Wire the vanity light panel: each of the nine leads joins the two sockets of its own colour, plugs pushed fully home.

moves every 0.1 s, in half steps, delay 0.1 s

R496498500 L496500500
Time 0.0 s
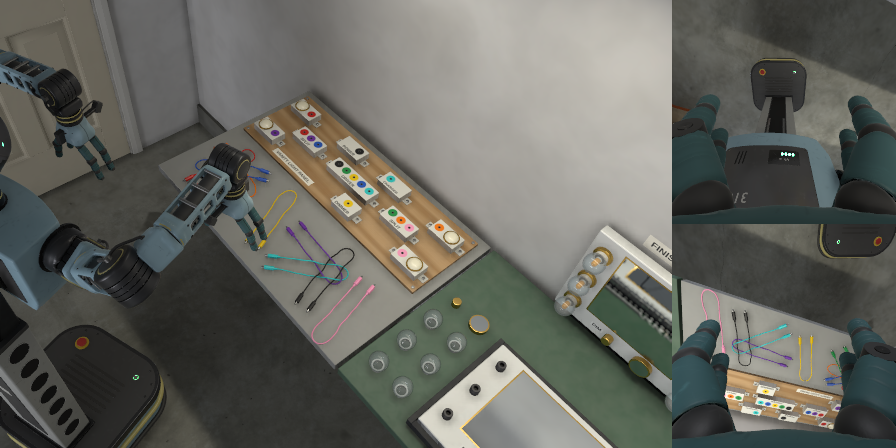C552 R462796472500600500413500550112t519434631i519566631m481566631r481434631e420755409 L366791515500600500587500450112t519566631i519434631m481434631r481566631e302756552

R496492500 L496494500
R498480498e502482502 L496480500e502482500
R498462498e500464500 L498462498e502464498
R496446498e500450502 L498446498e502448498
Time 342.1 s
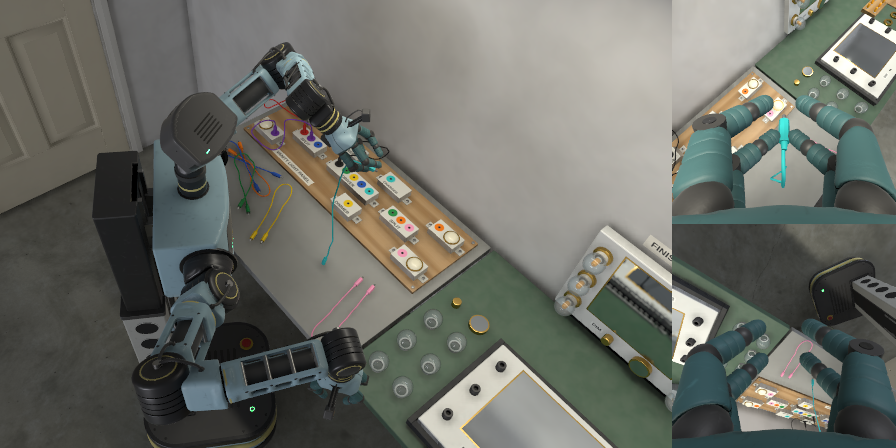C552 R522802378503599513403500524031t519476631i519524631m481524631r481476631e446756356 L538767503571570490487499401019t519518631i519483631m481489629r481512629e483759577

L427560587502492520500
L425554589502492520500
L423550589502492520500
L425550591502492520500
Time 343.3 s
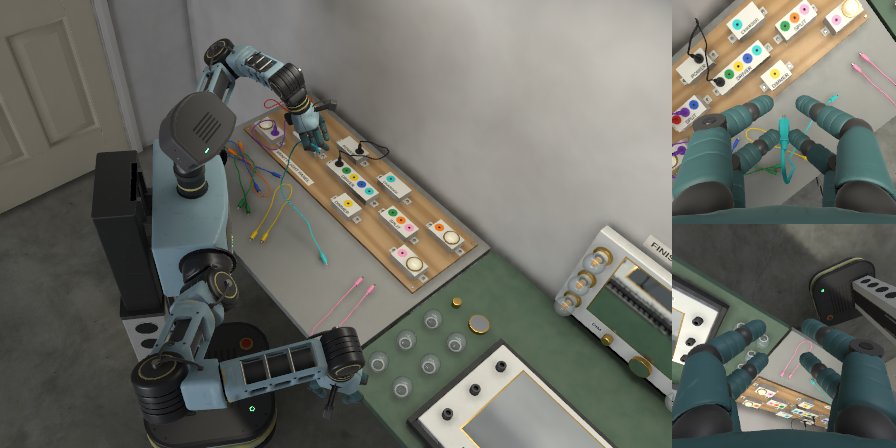C552 R522801378503599513403500524031t519476631i519524631m481524631r481476631e446756356 L510801550538592500501499400019t519518631i519483631m481489629r481512629e442779603

L553588583500492540500
Re498500500 L565588575500492538500e560514491
L577586563500494536500
L587582551500494534500
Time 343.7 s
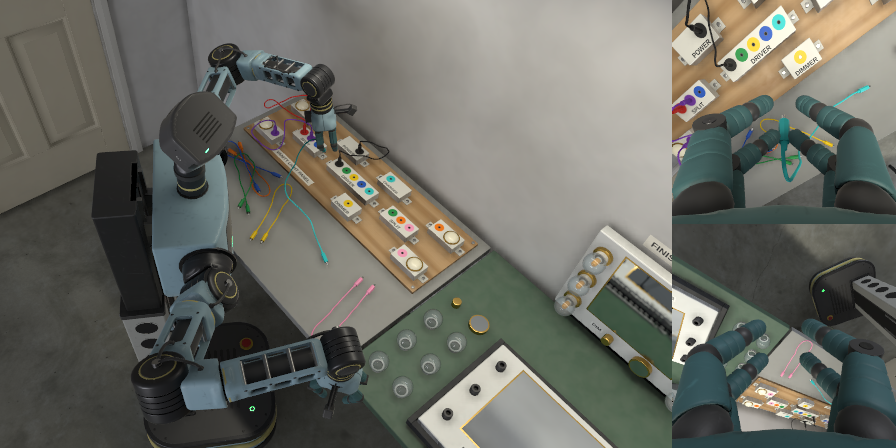C552 R522802378503599513403500524031t519476631i519524631m481524631r481476631e446756356 L518816565515599500506499400019t519518631i519483631m481489629r481512629e446783602

L598578535500496530500
L606574519500498526500
L610570503500500522500
L610568493500500520500
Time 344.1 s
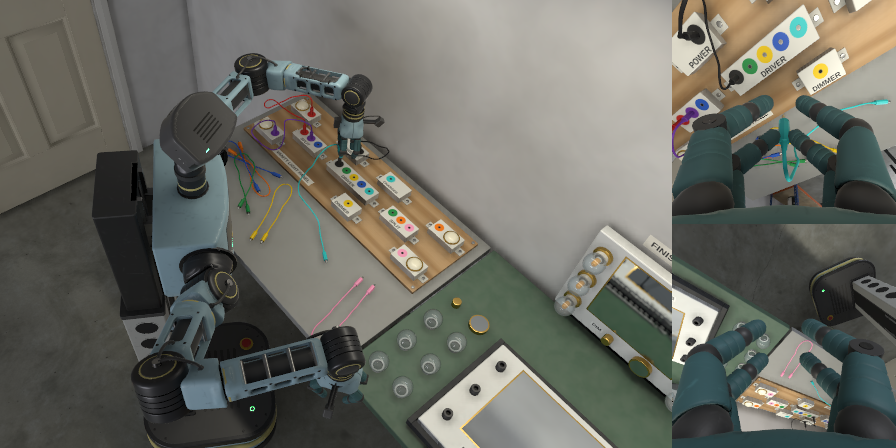C552 R522801378503599513403500524031t519476631i519524631m481524631r481476631e446756356 L533830573495600499509499400019t519518631i519483631m481489629r481512629e464786597

L602570489500500520500
L588574487500500520500
L562574489500500516500
L538566492500500514500
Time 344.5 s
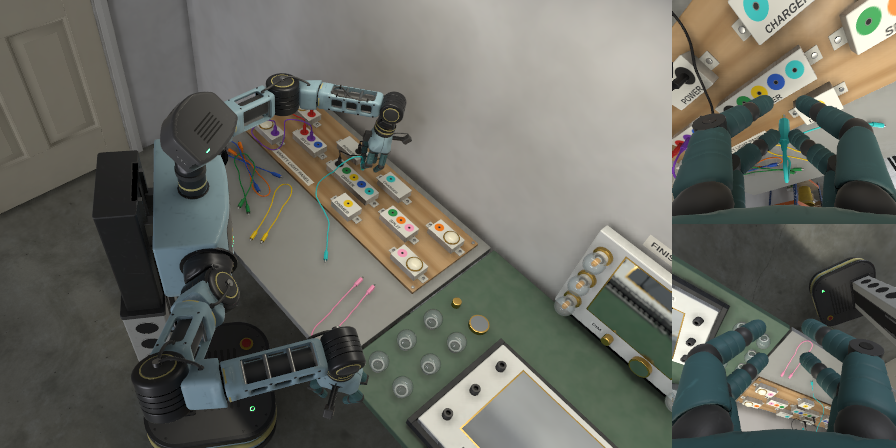C552 R522802378503599513403500524031t519476631i519524631m481524631r481476631e446756356 L551843572480598498509499400019t519518631i519483631m481489629r481512629e485790581

L518550496
L506532498502502506500
L502516498
L500506500
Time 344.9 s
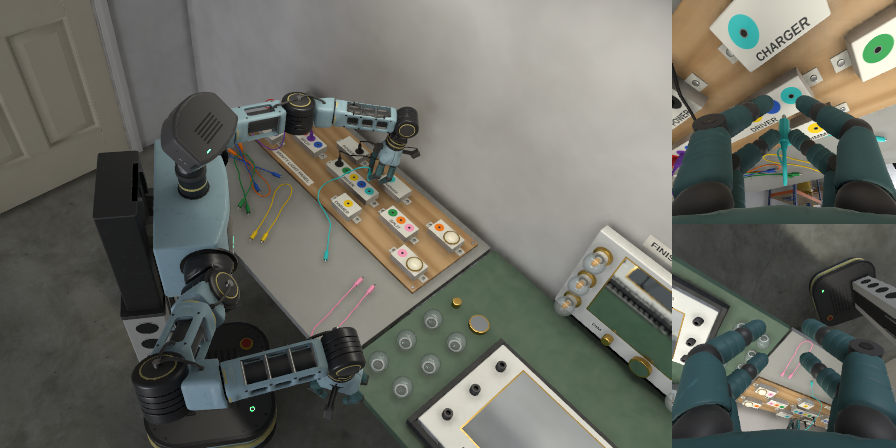C552 R522802378503599513403500524031t519476631i519524631m481524631r481476631e445756356 L555852571473596497509500400019t519518631i519483631m481489629r481512629e494793569

hold
hold
hold
L496498498500504498500
L496496498500508496500
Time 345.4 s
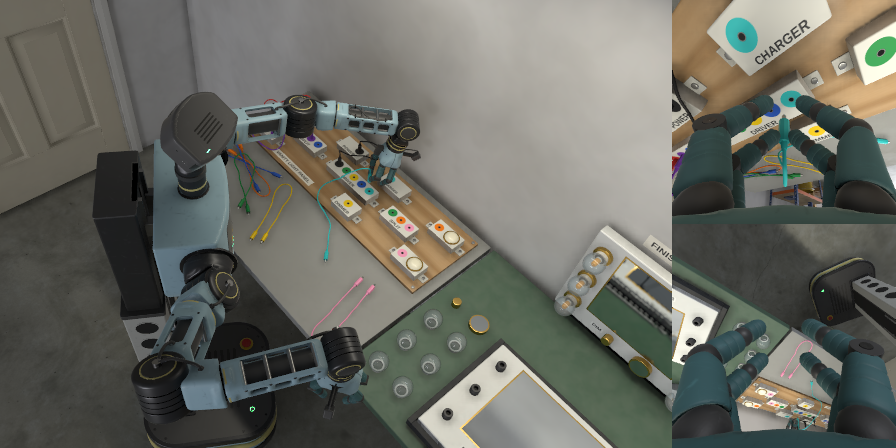C552 R522802378503599513403500524031t519476631i519524631m481524631r481476631e446756356 L556853571472596498509501400019t519518631i519483631m481489629r481512629e494793567

L498494494500518492500
L498492492500526490500e486492526
L498490490498534490500
L496490490498538492500
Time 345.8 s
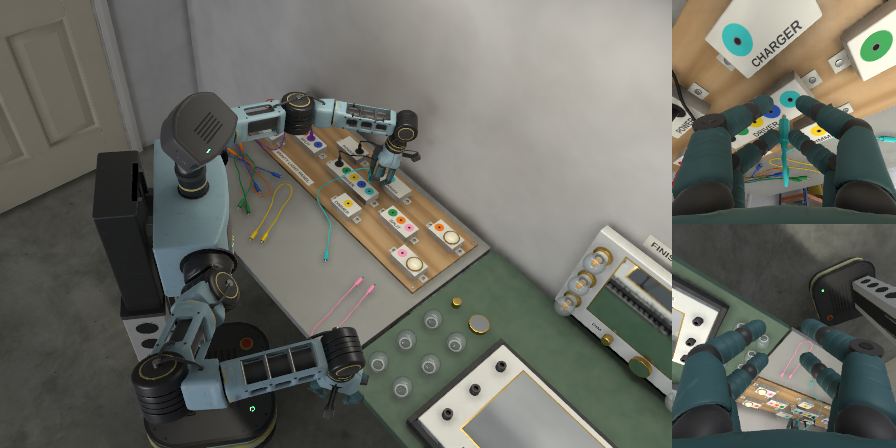C552 R522802378503599513403500524031t519476631i519524631m481524631r481476631e446756356 L556853570476597501500501400019t519518631i519483631m481489629r481512629e492793571

L496494488498540494500
L496498488500542498500
L498500488500542504500
L498502488500540508500
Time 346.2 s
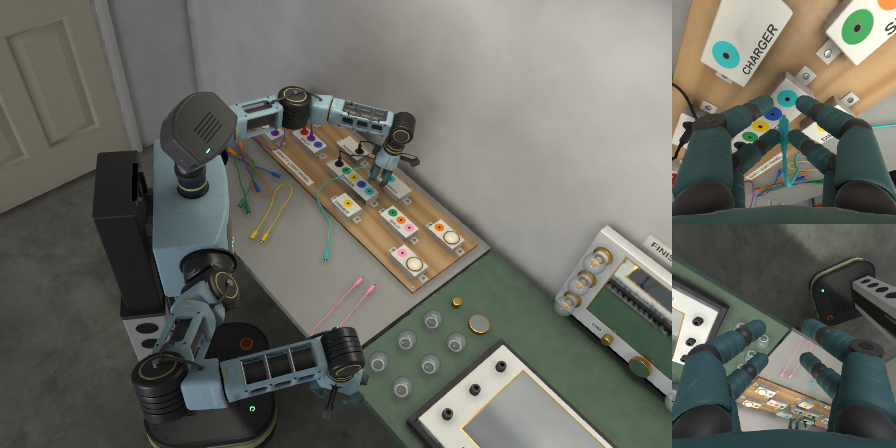C552 R522802378503599513403500524031t519476631i519524631m481524631r481476631e446756356 L556852568481598505476501403019t519518631i519483631m481489629r481512629e490792574

L498504488502538510500
L498506490506536510500
L498506492506532510500
L496504494506526510500
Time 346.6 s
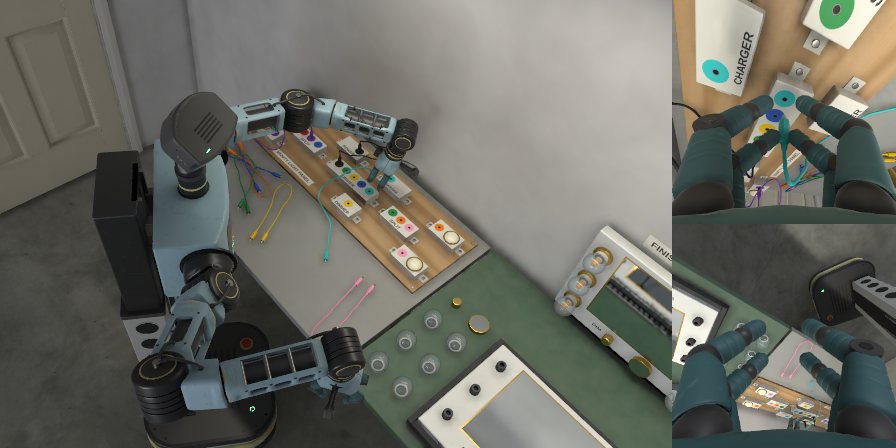C552 R522802378503599513403500524031t519476631i519524631m481524631r481476631e446755356 L556853566477597511454500411019t519518631i519483631m481489629r481512629e492792571

L496502494504518508500
L496502498504510506500
L498500498502506502500
L498500500
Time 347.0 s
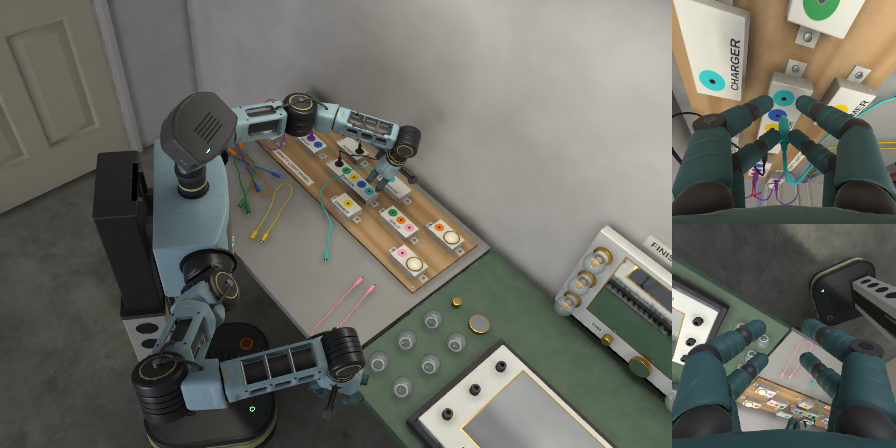C552 R522802378503599513403500524031t519476631i519524631m481524631r481476631e446755356 L556853565474595517443500418019t519518631i519483631m481489629r481512629e494792567

hold
hold
L500508500
L502516498
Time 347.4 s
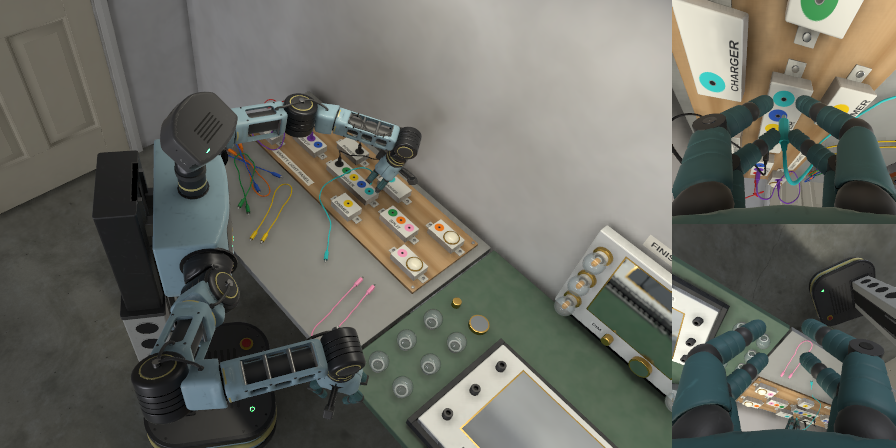C552 R522802378503599513403500524031t519476631i519524631m481524631r481476631e446755356 L556854565474595518442500418019t519518631i519483631m481489629r481512629e495793567

L504524496
L504526496
L500524498
L496518502
